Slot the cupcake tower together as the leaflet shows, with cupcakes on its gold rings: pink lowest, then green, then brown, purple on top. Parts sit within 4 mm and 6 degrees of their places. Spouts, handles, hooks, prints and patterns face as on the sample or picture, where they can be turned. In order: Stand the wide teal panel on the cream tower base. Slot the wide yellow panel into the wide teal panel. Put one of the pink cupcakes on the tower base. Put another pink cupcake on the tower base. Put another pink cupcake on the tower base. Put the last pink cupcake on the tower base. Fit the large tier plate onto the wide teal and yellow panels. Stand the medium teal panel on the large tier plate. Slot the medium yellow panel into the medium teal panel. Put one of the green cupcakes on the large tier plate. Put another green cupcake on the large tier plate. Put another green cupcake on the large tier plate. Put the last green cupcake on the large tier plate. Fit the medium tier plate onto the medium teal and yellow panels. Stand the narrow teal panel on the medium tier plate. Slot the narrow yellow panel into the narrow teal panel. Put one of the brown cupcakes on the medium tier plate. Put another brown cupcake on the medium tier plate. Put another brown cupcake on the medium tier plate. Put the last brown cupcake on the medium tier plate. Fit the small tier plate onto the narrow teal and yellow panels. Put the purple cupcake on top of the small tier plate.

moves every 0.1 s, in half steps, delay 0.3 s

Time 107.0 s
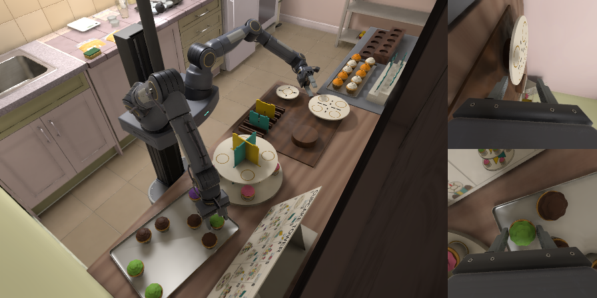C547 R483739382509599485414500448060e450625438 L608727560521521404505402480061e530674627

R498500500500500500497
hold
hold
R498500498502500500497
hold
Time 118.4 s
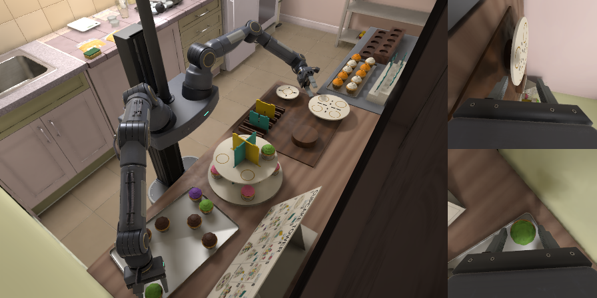C547 R435739322508596472404500472063e423653410 L608727560521521404504402480061e530674627

R498498500500500500497
hold
R498500502500500500497
hold
hold
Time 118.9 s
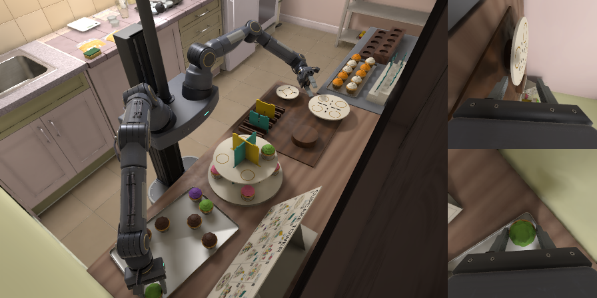C547 R435739322508596472404500472057e423653410 L608727560521521404504402480061e530674627

R498500500500500500497
hold
hold
R498500500500500500497
R498500500500500500490
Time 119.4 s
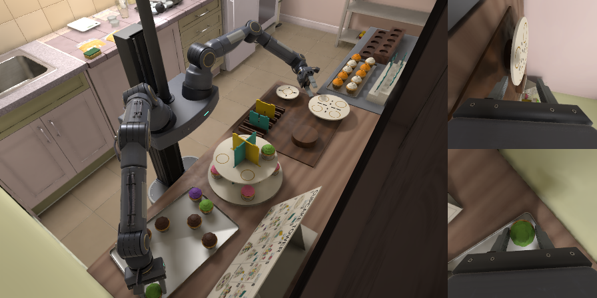C547 R435739322508596472404500472052e424653410 L608727560521521404504402480061e530674627

hold
R498500502500500500506
hold
hold
R498500500500500500506
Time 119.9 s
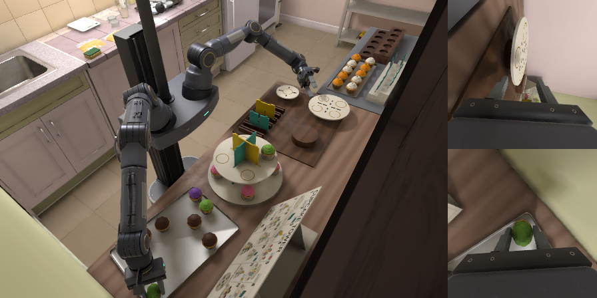C547 R435739322508596472404500472043e424653410 L608727560521521404504402480061e530674627

hold
hold
hold
R498498500500500498496
hold
hold
